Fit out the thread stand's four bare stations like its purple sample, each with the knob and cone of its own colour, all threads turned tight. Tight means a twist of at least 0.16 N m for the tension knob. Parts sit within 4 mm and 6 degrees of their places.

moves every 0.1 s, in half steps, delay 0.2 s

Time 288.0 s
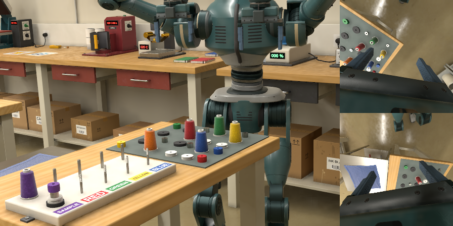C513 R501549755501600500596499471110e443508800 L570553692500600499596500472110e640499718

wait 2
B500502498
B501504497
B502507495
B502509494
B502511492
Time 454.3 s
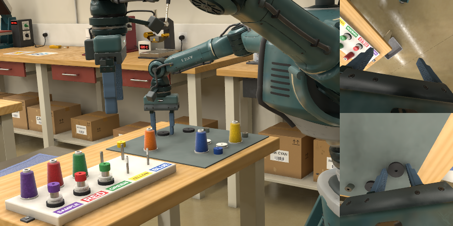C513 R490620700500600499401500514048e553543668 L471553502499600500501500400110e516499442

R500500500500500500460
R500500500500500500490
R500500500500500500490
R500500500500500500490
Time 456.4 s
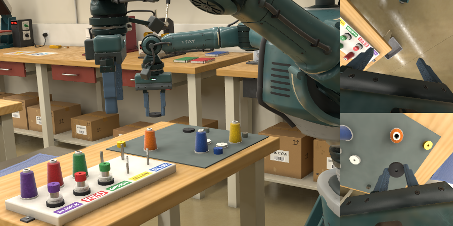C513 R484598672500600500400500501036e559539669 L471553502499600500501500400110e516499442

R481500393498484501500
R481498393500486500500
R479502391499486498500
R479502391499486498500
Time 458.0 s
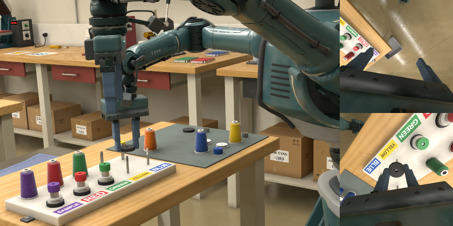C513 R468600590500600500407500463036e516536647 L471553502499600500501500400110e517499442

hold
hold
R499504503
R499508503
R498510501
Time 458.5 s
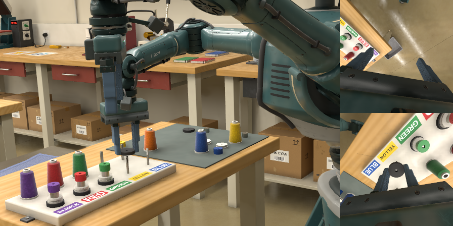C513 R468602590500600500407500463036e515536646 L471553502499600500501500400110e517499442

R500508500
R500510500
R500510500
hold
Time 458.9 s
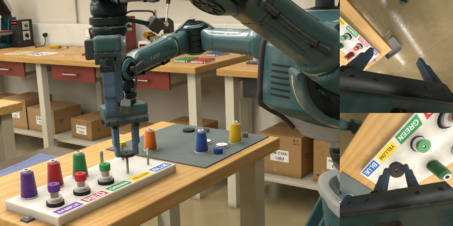C513 R467603590500600500407500463036e515537646 L471553502499600500501500400110e517499442

R500502500
hold
hold
R500514500
R500526500
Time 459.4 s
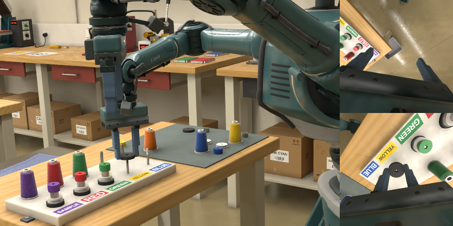C513 R467605590500600500407500463036e515538646 L471553502499600500501500400110e517499442

R500538500
R500540500e495510496
R502536499
R500524500
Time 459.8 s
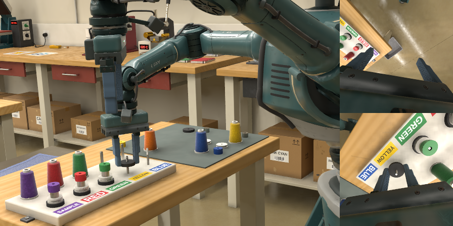C513 R467611590500600500407500463036e515540646 L471553502499600500501500400110e517499442

R500514500
R500506500500500500512
hold
hold
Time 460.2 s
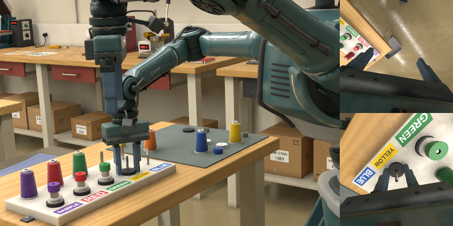C513 R467615590500600500407500463037e514541645 L471553502499600500501500400110e517499442

hold
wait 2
R500482500
R504460502
R513432513
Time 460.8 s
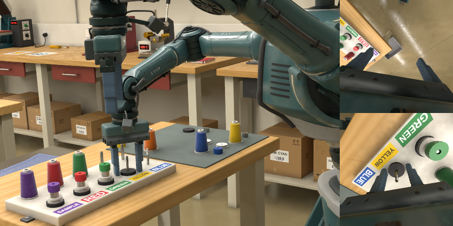C513 R468615590500600500407500463048e514541645 L471553502499600500501500400110e517499442

R527418526
R549438550
R569470569500500500497
R580492580
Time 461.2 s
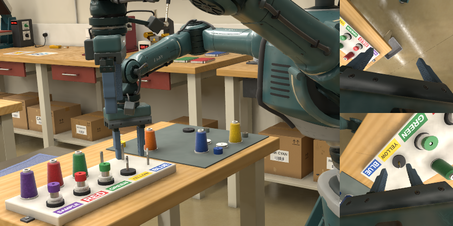C513 R470603592500600500407500463048e518537649 L471553502499600500501500400110e517499442

R583498581
R582500579
R581502582
R581502582
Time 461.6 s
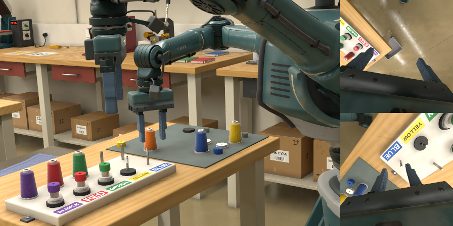C513 R486599608499600500407499463045e537537662 L471553502499600500501500400110e517499442

R581500582
R582500579
R581500582501500497497
R581500582e630522488
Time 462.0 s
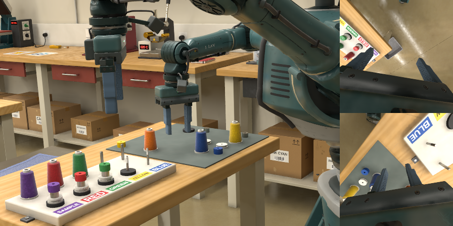C513 R503599625499600499407499463045e563540670 L471553502499600500501500400110e517499442

R581502582e626526476
R579506579e621524468
R576512576e606516463
R559534560e574508468
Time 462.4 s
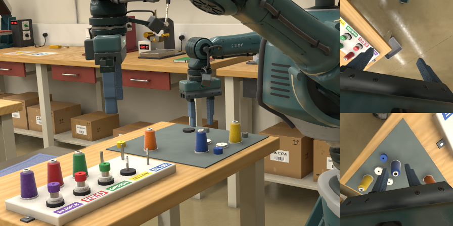C513 R520599641500600499407500463042e590544667 L471553502499600500501500400110e517499442

R538554540e543502479
R518554519
R506538506
R500520500
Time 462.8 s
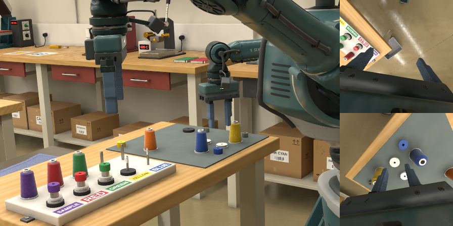C513 R533606654500600499407500463042e607547661 L471553502499600500501500400110e517499442

hold
hold
hold
R499510498
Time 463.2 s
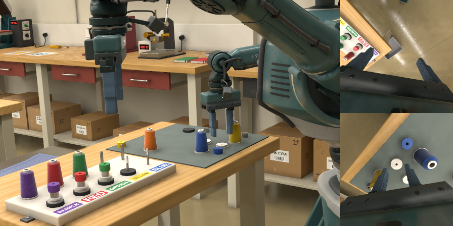C513 R534611655501600499407500463042e607546661 L471553502499600500501500400110e517499442

R499524498
R500534500
R498534501
R498528501e497508502
R500522500e498506501
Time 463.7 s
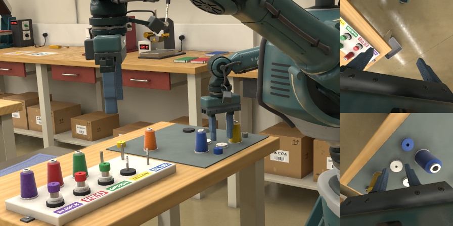C513 R534615655501600500407501463042e606546661 L471553502499600500501500400110e517499442

R500512500
R500506500
hold
hold
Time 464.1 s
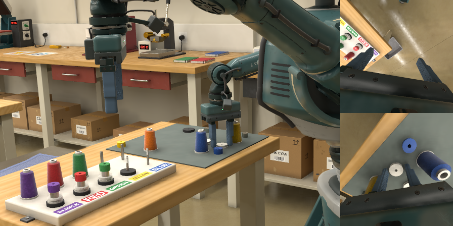C513 R534620655501600500407501463042e605546662 L471553502499600500501500400110e517498442

R500500500500502500460
R500500500500502500460
R500500500500500500461
hold
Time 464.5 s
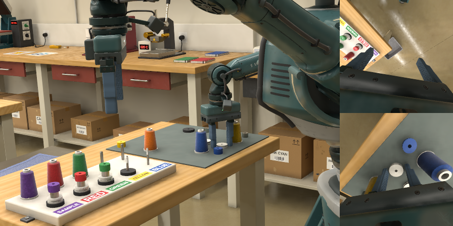C513 R534620655501600500407501464039e605546662 L471553502499600500501500400110e517498442

hold
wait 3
R500482500
R500460500
R498428497e515506494
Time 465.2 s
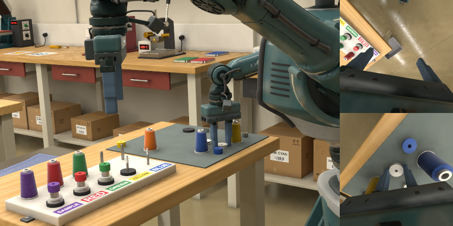C513 R534620655501600500407501464033e605546662 L471553502499600500501500400110e517498442

R492408491
R475416473500500500500
R453440451
R432468433
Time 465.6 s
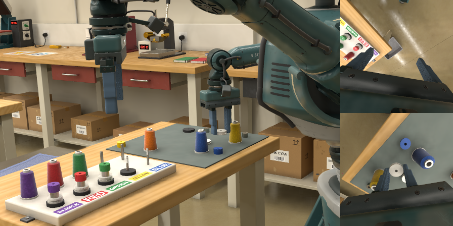C513 R533607654500600499407500464033e607547661 L471553502499600500501500400110e517499442

R422488423
R419500418
R419502418
R419500418
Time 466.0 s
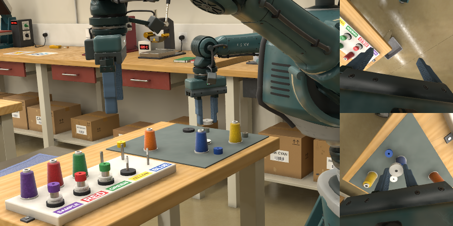C513 R520599642501600500407501464033e590544668 L471553502499600500501500400110e517499442

R419500418
R420500420
R420500420498498501500e378478470
R420498420
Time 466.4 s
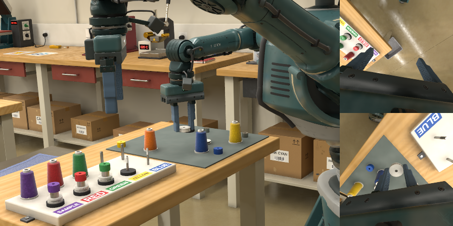C513 R501599623501600500407501464033e556539668 L471553502499600500501500400110e517498442

R418498421
R419500418
R420500420
R426500426
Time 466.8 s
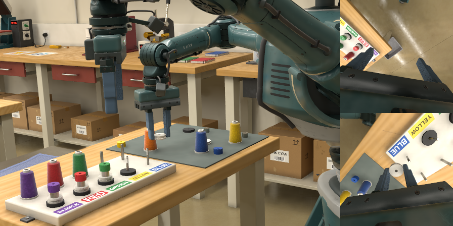C513 R486599608501600500407501463033e537536662 L471553502499600500501500400110e517499442

R436504436
R458512457
R479520480
R492516495
